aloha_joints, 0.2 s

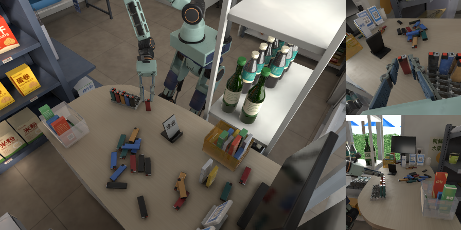R joints 55 56 40 143 -60 -38 -27, 452 128 72, 58 70 -42, 77 -64 0, 29. Torso joints 383. Base. Camera 874 769 866, -43 -47 -77, -74 67 0
[0.962, 0.977, 0.693, 2.489, -1.040, -0.668, -0.468, 0.21, 0.383, 0.000, 0.000, 0.000]

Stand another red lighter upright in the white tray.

[0.960, 0.976, 0.693, 2.489, -1.038, -0.666, -0.469, 0.29, 0.383, 0.000, 0.000, 0.000]
